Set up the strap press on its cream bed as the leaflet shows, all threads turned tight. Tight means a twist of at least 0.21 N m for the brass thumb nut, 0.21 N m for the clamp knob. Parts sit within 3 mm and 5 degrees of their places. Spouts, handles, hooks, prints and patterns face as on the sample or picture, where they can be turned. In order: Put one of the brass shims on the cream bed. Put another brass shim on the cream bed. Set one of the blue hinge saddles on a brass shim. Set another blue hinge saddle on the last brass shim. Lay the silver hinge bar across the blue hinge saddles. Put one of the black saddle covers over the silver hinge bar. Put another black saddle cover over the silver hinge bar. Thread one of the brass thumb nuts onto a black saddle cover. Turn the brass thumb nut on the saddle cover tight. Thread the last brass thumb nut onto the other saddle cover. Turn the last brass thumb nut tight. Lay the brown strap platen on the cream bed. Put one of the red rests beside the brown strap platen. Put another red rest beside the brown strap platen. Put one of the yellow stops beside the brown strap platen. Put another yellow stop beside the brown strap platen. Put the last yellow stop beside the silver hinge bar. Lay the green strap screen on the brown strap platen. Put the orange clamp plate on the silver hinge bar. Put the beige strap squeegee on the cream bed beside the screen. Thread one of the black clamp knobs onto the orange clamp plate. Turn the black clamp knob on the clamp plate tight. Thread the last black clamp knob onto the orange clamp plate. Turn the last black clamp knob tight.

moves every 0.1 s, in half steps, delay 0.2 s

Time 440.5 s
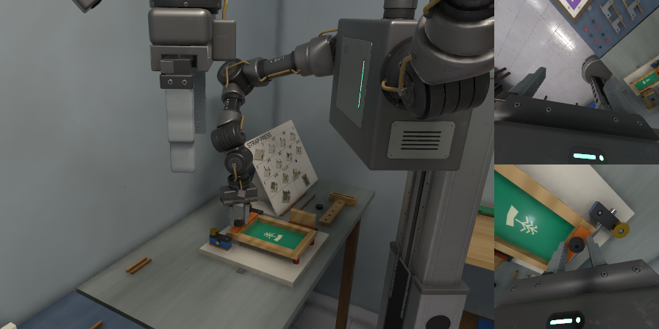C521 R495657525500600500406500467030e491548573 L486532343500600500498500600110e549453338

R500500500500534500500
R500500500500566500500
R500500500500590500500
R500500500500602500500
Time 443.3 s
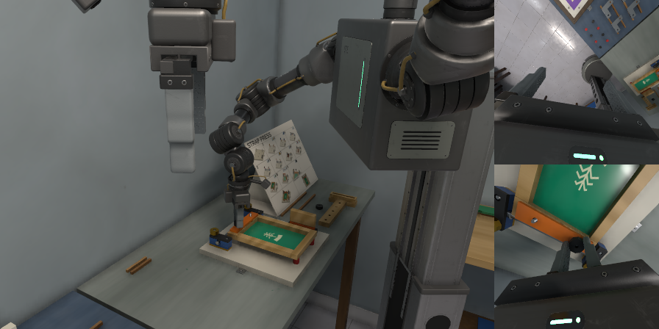C521 R495657525500600500516500401026e507568581 L486532343500600500498500600110e549453338

hold
R500500500500494500500
R500500500500462500500
R500500500500428500500
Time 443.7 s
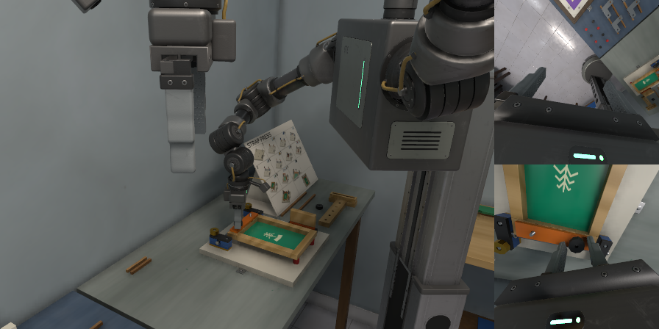C521 R495657525500600500494500400039e507568581 L486532343500600500498500600110e549453338

R500498500500404500500
R500500500500390500500e488484498
R500500500500384500500
R500500500500384498500
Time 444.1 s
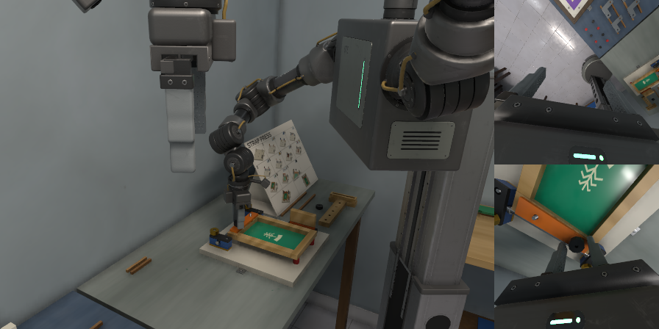C521 R495657525500600500541500409039e506567581 L486532343500600500498500600110e549453338

R502500500500384498500
R500498500500384500500e486482498
R500500500500384500500
R500500500500382500500
